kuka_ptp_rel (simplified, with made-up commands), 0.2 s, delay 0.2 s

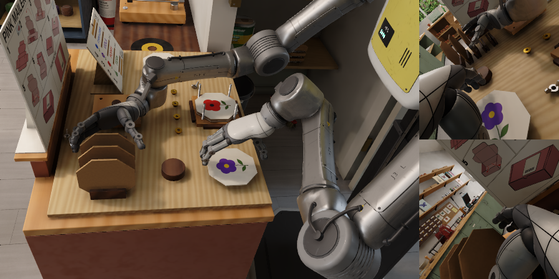R joints 36 6 -16 59 98 -39 3, 734 68 97, -10 99 -11, 100 10 0, 104, tips 7 -26 126, 25 127 125, 7 128 126, -12 129 122. L joints 34 31 -82 130 0 -106 98, 428 51 67, 0 0 -100, -99 -12 0, 104, tips 7 25 126, 25 -128 125, 7 -127 126, -11 -129 122. Torso joints 820. Base. Camera 581 695 735, -10 -72 -69, -99 3 11

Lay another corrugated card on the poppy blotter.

R: PTP_REL {A1 -0.04, A2 -0.10, A3 -0.06, A4 0.01, A5 -0.05, A6 0.10, A7 -0.03}
L: PTP_REL {A1 0.02, A2 -0.16, A3 0.00, A4 -0.05, A5 0.00, A6 -0.11, A7 0.00}
